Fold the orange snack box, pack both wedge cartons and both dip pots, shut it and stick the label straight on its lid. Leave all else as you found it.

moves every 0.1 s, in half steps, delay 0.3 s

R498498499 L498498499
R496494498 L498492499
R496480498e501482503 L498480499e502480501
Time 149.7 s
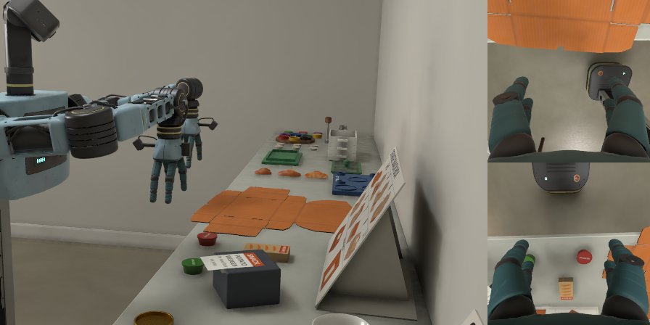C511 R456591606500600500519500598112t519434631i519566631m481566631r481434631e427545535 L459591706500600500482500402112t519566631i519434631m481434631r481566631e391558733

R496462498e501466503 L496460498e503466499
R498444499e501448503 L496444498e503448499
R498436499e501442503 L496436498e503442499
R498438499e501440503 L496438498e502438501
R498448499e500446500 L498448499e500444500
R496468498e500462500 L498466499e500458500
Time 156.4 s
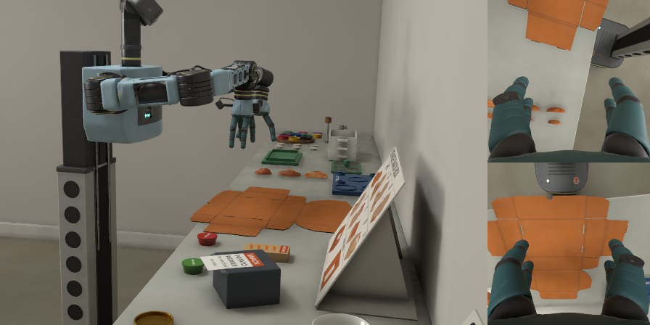C511 R501577718500600500524500597112t519434631i519566631m481566631r481434631e467530650 L513584794492596474401494509112t519566631i519434631m481434631r481566631e453547846

L501502460474604468500e519482494
L502502467475600466500e516484495
L503502474476594464500e514482496
L503502479476588464500e510482499
L502502483478582465500e507482499
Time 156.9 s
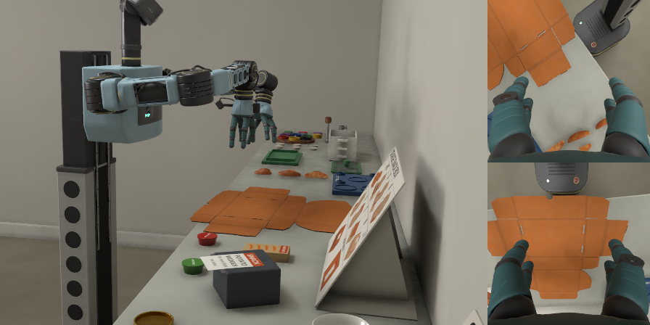C511 R501577718500600500524500597112t519434631i519566631m481566631r481434631e467530650 L515585783487592464442523578112t519566631i519434631m481434631r481566631e458544844

L504502489480578466500
Re500500504 L505500491482570467500e505484498
Re500500504 L504500493483564468500e503484499
Re500500504 L503500495484556471500e500482500
L501500498487548474500
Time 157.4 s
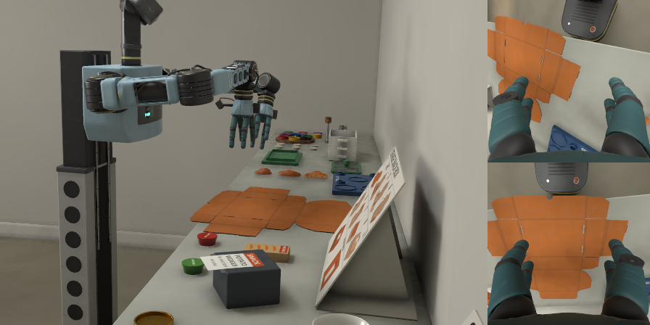C511 R501577718500600500524500597112t519434631i519566631m481566631r481434631e467530650 L516586779485589458504543590112t519566631i519434631m481434631r481566631e459541844

L502500501487542477500
Re500500504 L502500501490534481500e500492500
L502500501493526485500
L501500498495518488500
L498500499498512492500
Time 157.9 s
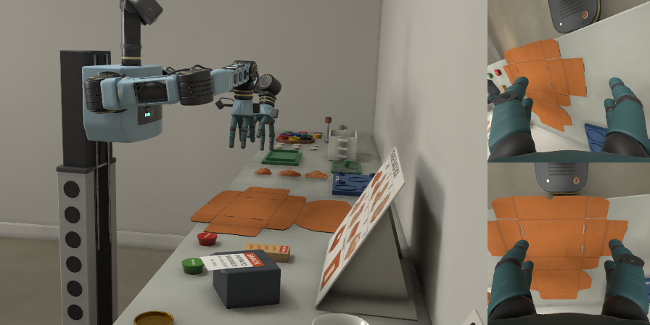C511 R501577718500600500524500597112t519434631i519566631m481566631r481434631e467530650 L517586779486588454544547576112t519566631i519434631m481434631r481566631e459538844

hold
hold
hold
hold
hold
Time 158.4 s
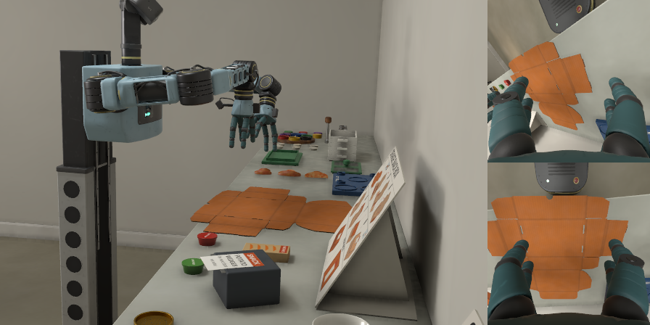C511 R501577718500600500524500597112t519434631i519566631m481566631r481434631e467530650 L517586779487587453556546569112t519566631i519434631m481434631r481566631e459538844

hold
L495496497
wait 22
R486506476505496498500t500512500i500488500m500488500r500512500 L488502484t500488500i500512500m500512500r500488500
R476512453511492497500 L478504470
R468516433515488497500t500511500i500489500m500489500r500511500 L469506456t500489500i500511500m500511500r500489500
R466516424516488495500t500510499i500490499m500490499r500510499 L468504451t500490499i500510499m500510499r500490499
